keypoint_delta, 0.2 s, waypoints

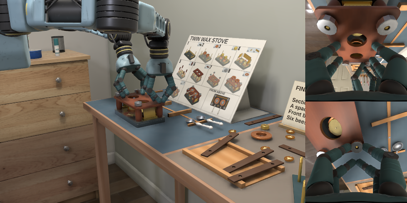R 16 272 1005, 0 100 0, 97 0 24, 19, tips 18 -16 131, 19 19 131, -19 7 127, -19 -8 128. L -71 267 1090, 23 88 -42, 87 0 49, 60, tips 18 38 131, 19 -38 131, -19 -38 131, -19 38 131. Base. Camera 1179, -1 27 96, 100 3 0

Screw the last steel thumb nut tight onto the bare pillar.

R490501501516499518484499482t500515493i500476489m500486492r500514493 L500512501506501501496501496t500503500i500497501m500500500r500500500 B500500500
